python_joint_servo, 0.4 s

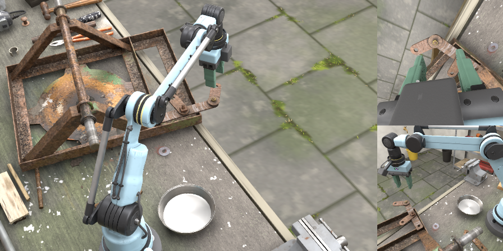R joints -33 39 91 0 90 87, 425 277 187, 0 -1 -100, -81 -59 0, 50. Camera -148 -683 1299, 29 58 -76, 86 -50 -6
arm.servo_j([-0.580, 0.682, 1.582, -0.005, 1.574, 1.517])
arm.gripper.move(0.050)

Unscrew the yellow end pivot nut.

arm.servo_j([-0.609, 0.790, 1.763, -0.005, 1.574, 1.820])
